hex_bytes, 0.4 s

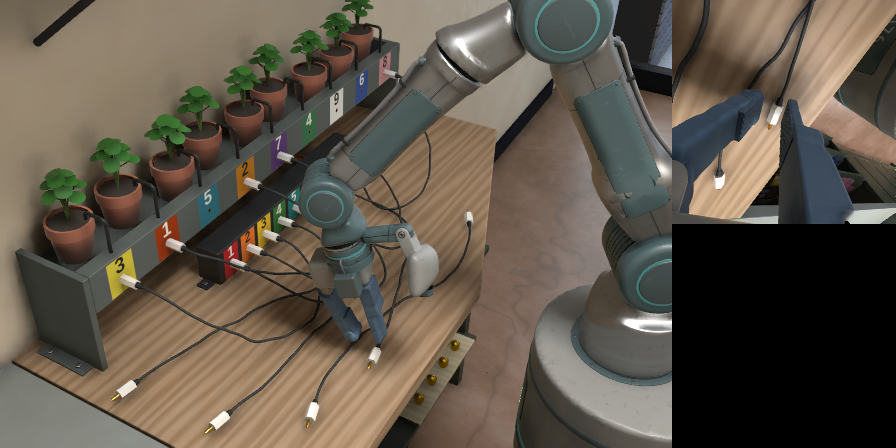R 64 843 897, 29 95 -8, 92 -30 -25, 24. Base. Camera 886, 0 58 81, 100 -1 0

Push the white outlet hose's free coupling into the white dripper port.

7C381F92F8007D089DCCC800800800
